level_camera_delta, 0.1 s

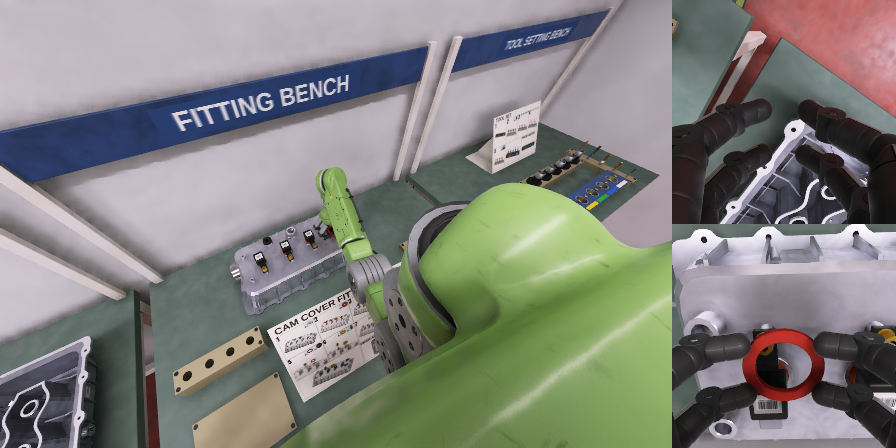R -10 699 515, 1 100 0, -86 1 -50, 37, tips 19 -27 130, 18 26 130, -18 26 130, -18 -27 130. L -461 647 -282, 0 100 0, -46 0 -89, 16, tips 18 16 147, 18 -16 147, -18 -16 147, -18 17 147. Base. Head -38 52. Camera 814, 0 78 62, 100 0 0

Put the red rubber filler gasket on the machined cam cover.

R447496510500500501486t499502499i500496498m500495499r500505498 L500500500500500500501t500500500i500500500m500500500r500500500 B500500500
